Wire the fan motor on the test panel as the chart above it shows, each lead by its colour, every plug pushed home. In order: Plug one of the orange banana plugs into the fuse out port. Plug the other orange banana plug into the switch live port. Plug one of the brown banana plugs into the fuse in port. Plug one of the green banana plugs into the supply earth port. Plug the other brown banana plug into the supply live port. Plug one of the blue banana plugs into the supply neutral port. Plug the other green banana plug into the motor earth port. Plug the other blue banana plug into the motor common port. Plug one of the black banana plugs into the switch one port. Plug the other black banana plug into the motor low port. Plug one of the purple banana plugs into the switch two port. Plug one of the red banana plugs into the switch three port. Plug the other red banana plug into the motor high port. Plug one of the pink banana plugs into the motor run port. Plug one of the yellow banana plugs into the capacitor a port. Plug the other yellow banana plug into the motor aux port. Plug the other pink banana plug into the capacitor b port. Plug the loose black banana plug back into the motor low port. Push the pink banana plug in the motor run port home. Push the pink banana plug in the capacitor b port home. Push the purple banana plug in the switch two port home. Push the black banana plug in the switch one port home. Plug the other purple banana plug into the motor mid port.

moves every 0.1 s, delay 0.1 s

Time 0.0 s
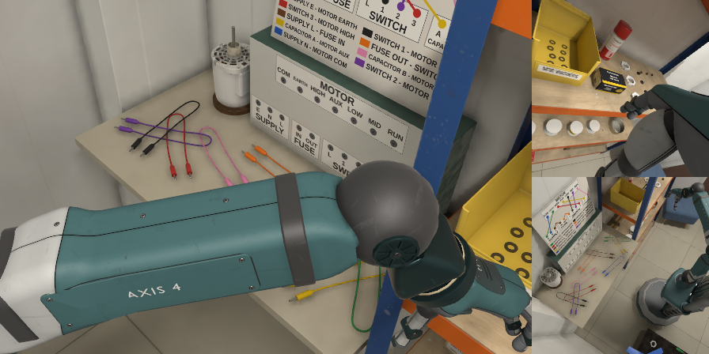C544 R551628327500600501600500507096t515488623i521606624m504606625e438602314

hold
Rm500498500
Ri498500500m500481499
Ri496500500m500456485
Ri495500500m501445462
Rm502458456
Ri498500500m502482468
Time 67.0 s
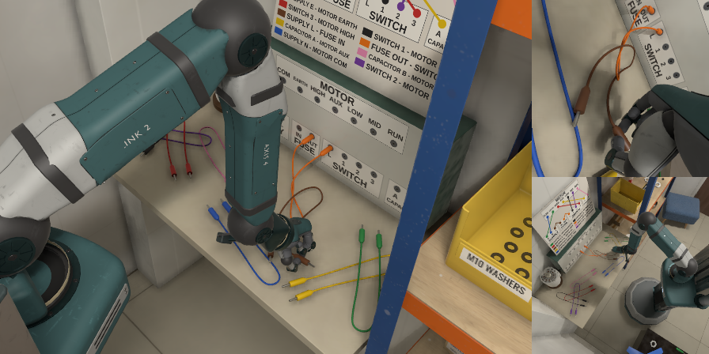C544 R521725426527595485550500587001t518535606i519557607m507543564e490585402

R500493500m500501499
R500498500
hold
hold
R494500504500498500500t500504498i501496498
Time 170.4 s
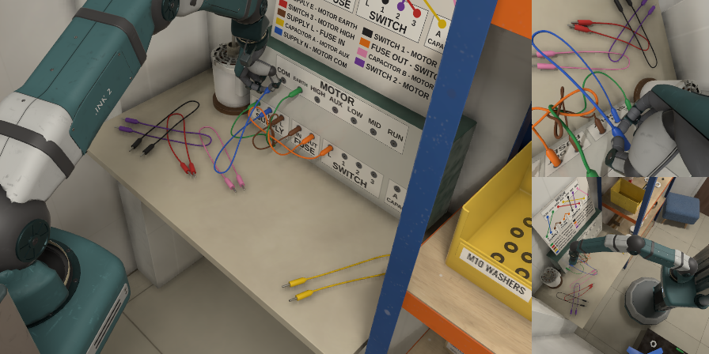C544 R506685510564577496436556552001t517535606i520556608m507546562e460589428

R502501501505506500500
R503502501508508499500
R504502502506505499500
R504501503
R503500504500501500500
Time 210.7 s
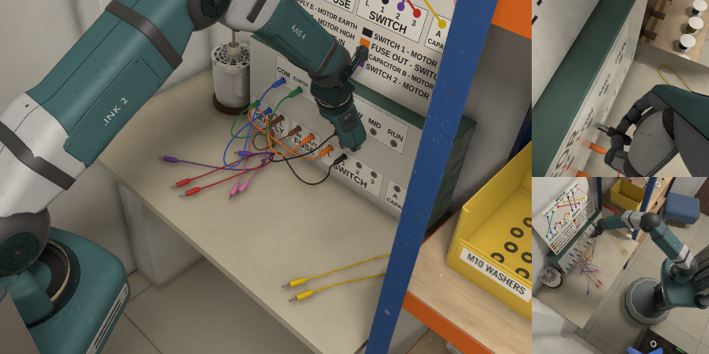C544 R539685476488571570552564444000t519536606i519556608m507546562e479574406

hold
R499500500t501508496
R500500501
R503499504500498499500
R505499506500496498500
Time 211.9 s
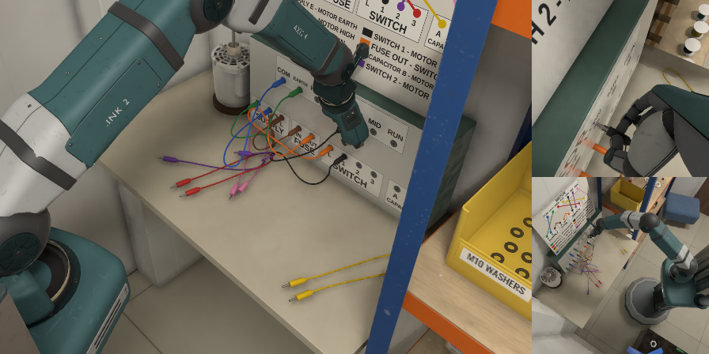C544 R541685478486571569555563446000t519535606i519556608m507546562e480576407

R502500502
R502499502
R502499502
R502500502
R502500502m500500501
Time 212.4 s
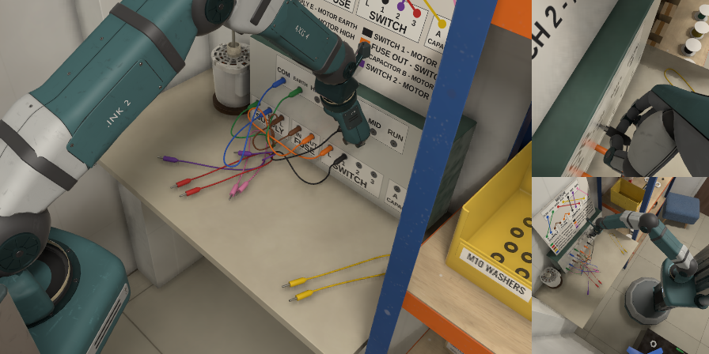C544 R541685479486571569555563445000t519535606i519556608m507546562e480577407

R502500502t501510495i502489493
Rt501512494i502487492
Rt502514492i503485490
Rt502516491i503484489
R501499501t502518490i503482487
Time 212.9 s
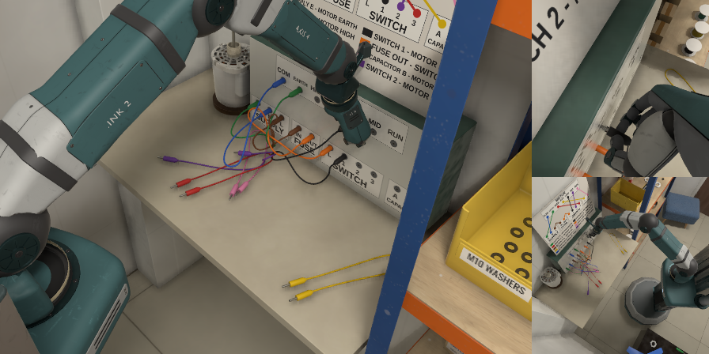C544 R542685479486571569555563445000t519536606i519556608m507546563e480577407

R500500500i504482487
hold
R499500500
R498500500t502513493i503486490m500500499
R499500501t501509495i502489493
R500499502t501507496i502491494
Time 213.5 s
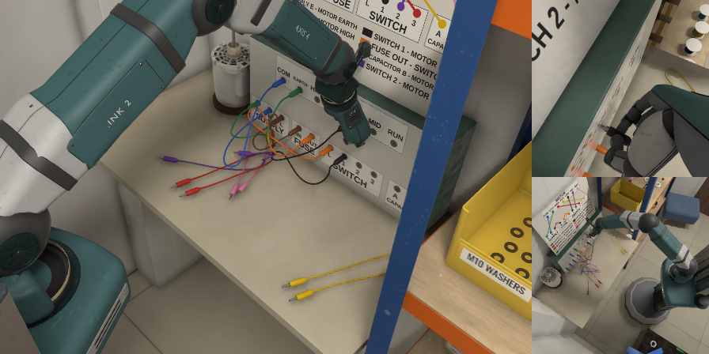C544 R541685479486571569555564445000t519536606i520556608m507546562e480577407

R502499503t501509496i501489493
Rt501511495i501487491
R502499502t502513493i503485490m500500501
R501498501t502515492i503484489
R500499500t502517491i504483488
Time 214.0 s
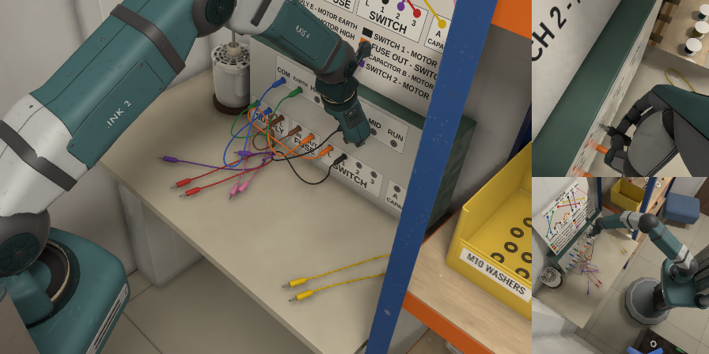C544 R541685480486571569555564445000t519536606i519556608m507546563e480577407

R501500501t502518490i504482487
hold
R502500502t503517490
hold
hold
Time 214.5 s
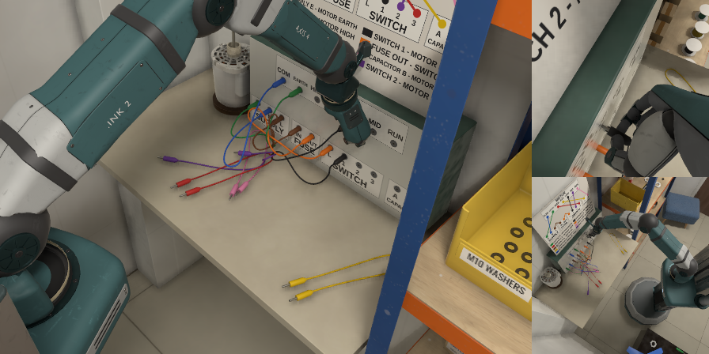C544 R542685480486571569555564445000t519536606i519556608m507546563e480577407

R502499502
R502498500
R502499500
R502500501
hold
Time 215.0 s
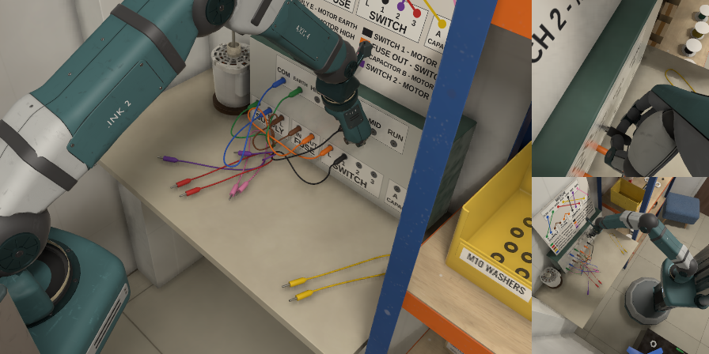C544 R542685480486571569555563445000t519536606i519556608m507546563e480577407

R502500502
R503500502
hold
R501500499
R501500500
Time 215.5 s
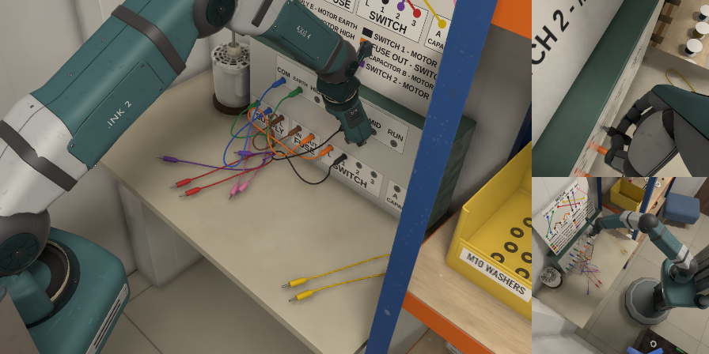C544 R542685480486571569555563446000t519536606i519556608m507546563e480577407

hold
R502500501t502516491
R502500502t502517490i504481486
R502500502
R502500502
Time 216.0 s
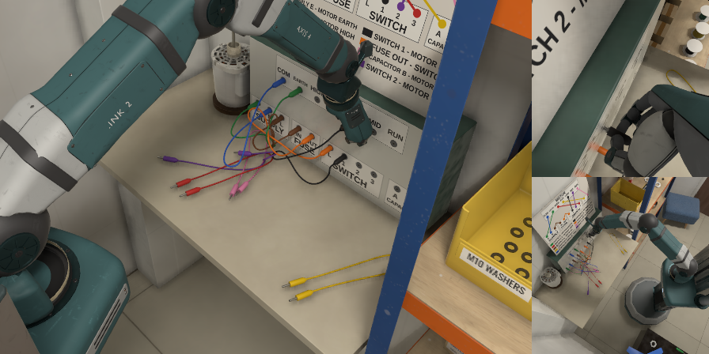C544 R542685480486571569555563446000t519536606i519556608m507546563e481578408

R503500502
R503500503
R503500503501499499500
hold
R502500502
hold
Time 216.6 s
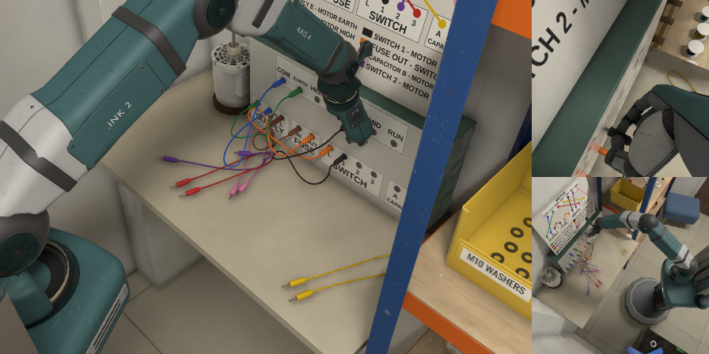C544 R543685480487571569556563446000t518536606i519556608m507546563e481578407

R501501501500500500500
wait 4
R499500499503504499500
R498500497507508497500
R498500497509509496500t503516492i504483487
R498500498509509496500t503516491i504482486
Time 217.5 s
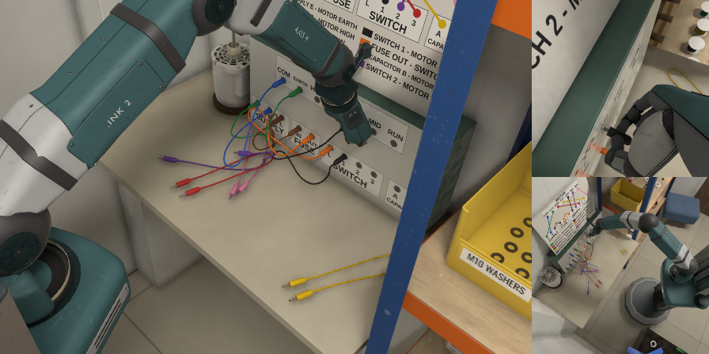C544 R543685480495565575554566447000t519536607i519556608m507546563e480575407

R500499500506506498500t503517490
R502498501
R504498503
R506498505
R508497507
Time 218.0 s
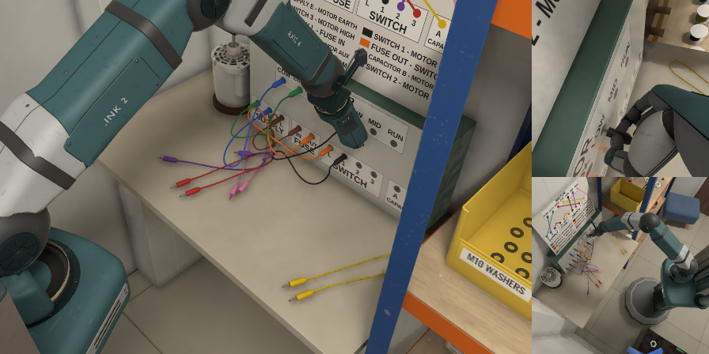C544 R543685481499562579552568447000t518536606i518556608m507546563e479575407

R509497508501500499500
R510497509
R510497510
hold
Rt503518489i504482487
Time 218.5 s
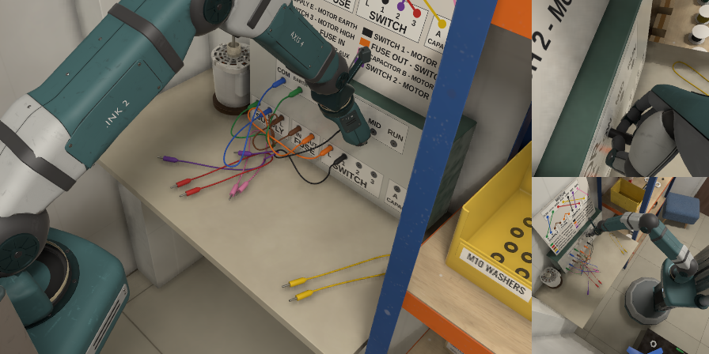C544 R544685482499562579552568447000t517536606i518557608m507546563e480577407

R505498505
R503499503
R502500501
R500500500
R500500500
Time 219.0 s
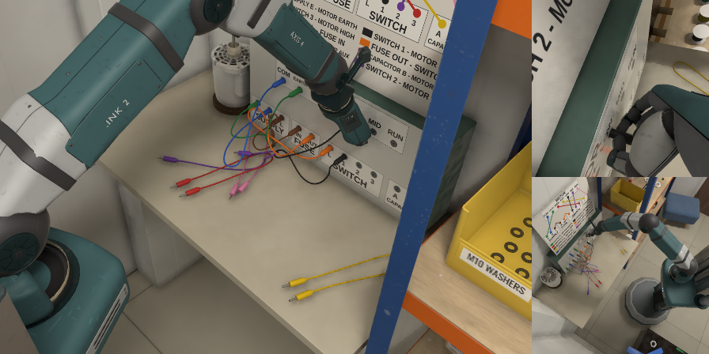C544 R545684482500561579552568448000t516536606i518557609m507546563e480576407

hold
Rt504516490i504483488
Rt503514492i503484490
Rt503512494i503487493
Rt501504498i501495498
Rt500499500i500501500
Rt500496501i500503499
Rt500495501i500505499
Rt500494500i499507499m500499505
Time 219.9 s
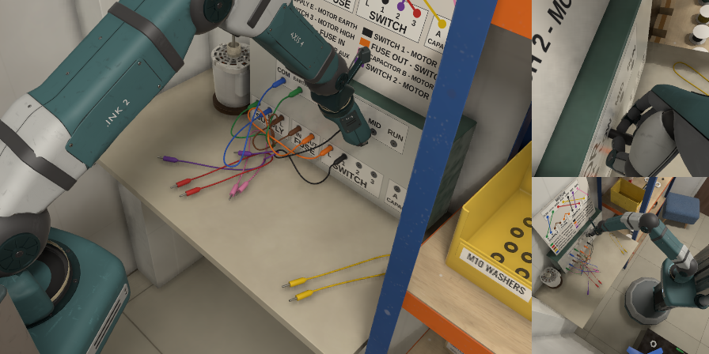C544 R545684482500561579552567448005t516533607i518560608m507546563e480576407

Rt501496500i499505500m500498507
Rt501499500i499502500m500498507
R500499498t501501500m500500506
R500494492500501500500i500499500m500500504
R498488483500502500500m500500503
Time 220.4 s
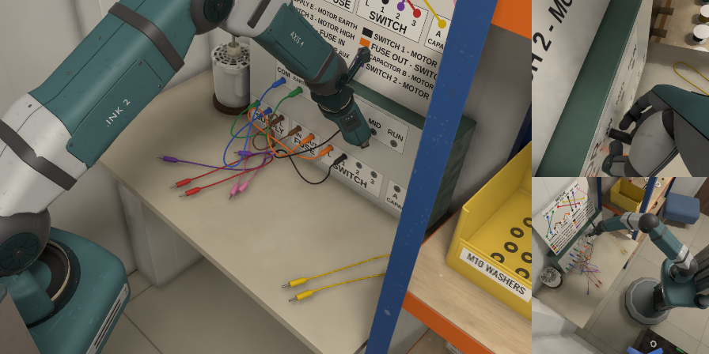C544 R545684482500561579552567448009t517530606i518564608m507544572e480575406

R490482472500502500500
R478482466499499499500
R460494479497486494500
R445508499494472489500
R439519515492462485500
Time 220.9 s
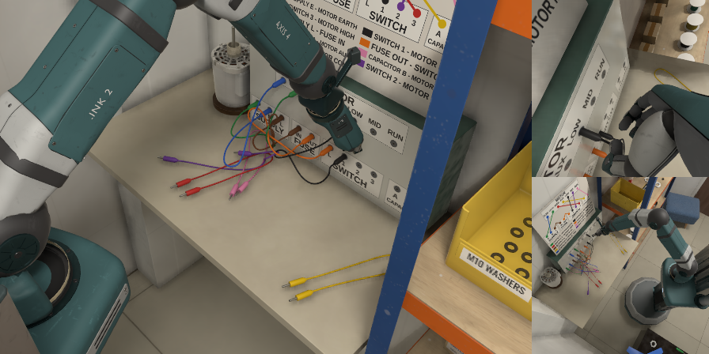C544 R533679470495563578562563453008t517530606i518564608m507543574e473563401

R439522523492459483500
R440523525492458482500
R439522526493458481500
R438522527493457480500
R438523527494457480500
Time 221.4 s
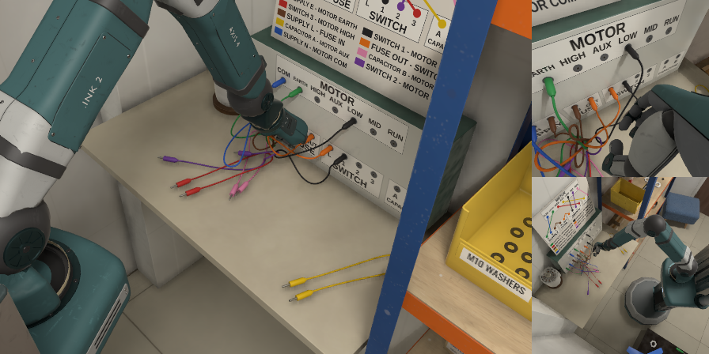C544 R501690479468579553594533507008t517530606i518564608m507543574e464566411

R438522527495458479500
R438524527496459479500
R441528526497463481500
R446532524498469484500
R456534518499479490500
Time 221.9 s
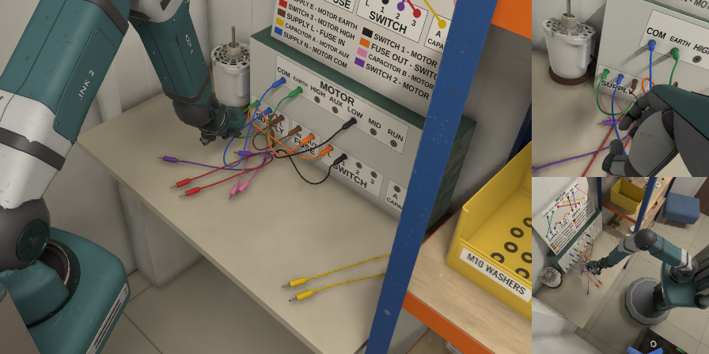C544 R471704490473593523573504568008t517530606i518564608m507543574e453576424

R467534514500488496500
R478528509500494499500
R485520506
R492510504501499501500
R497504502
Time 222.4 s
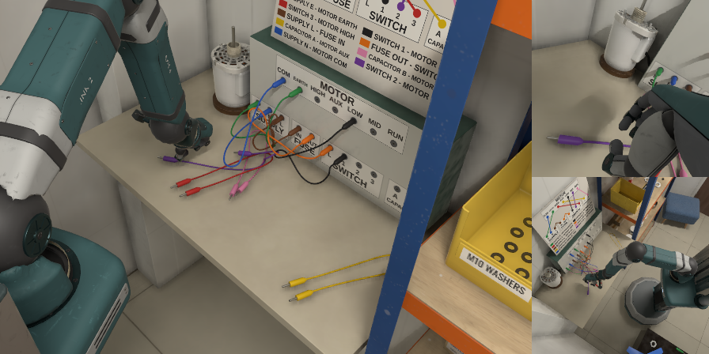C544 R458718495476595518560500580008t517530606i518564608m507543574e448587431

hold
R500500499500500500500
R499500500t500497500i500502500
R494502503500499500500
R487506507500497500500t500498500i500502500
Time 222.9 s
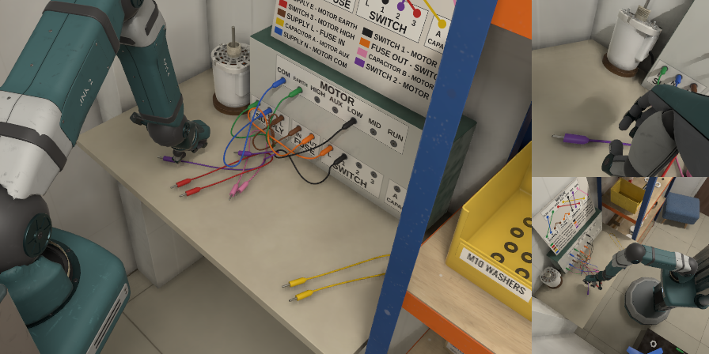C544 R456719496475595518560500580011t517528606i518565608m507543574e448587431

R480510510500496500500
R476514512500495500500
R481519510500496500500
R488521506
R495518502500499500500
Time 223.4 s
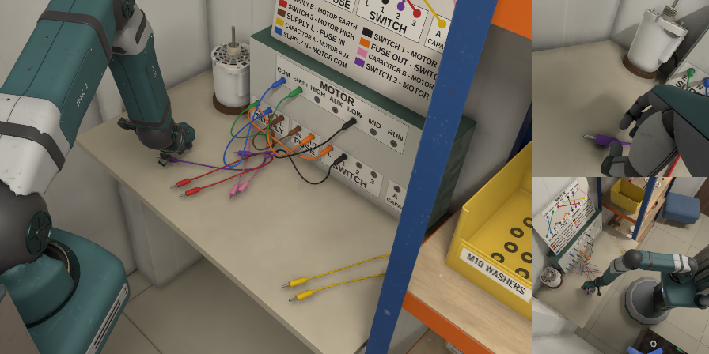C544 R448727500474595517554500584012t517528606i518566608m507543574e443595435

R498513500
R500507500
hold
hold
Rt500505500i500495500
hold
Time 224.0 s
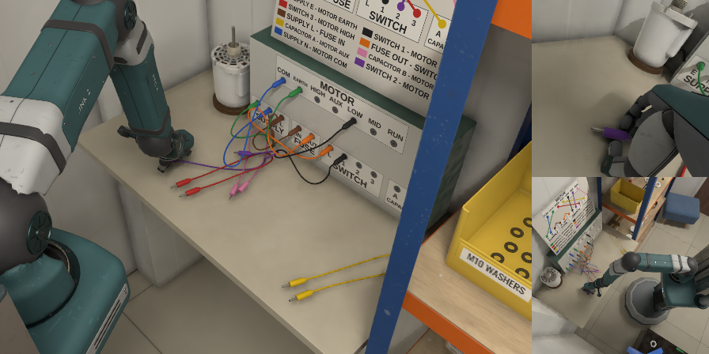C544 R448730501474595516554500584011t518528606i518566608m507543574e443598436

hold
Ri501495500
hold
Rt500498501i501496501
Rt500499500i500499500
